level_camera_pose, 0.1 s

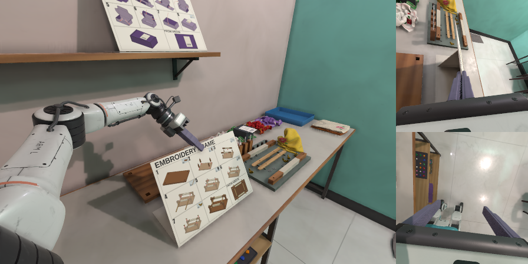R 356 195 27, 0 100 0, 66 0 -75, 128. L 8 360 648, 69 72 5, 56 -49 -67, 3. Base. Head 49 24. Camera 610, 0 41 91, 100 0 0
R589549257500600500566500425128 L502590412569572505556451433003 B500500500 E500500

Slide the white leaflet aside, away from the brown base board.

L502590412569572505556451433000
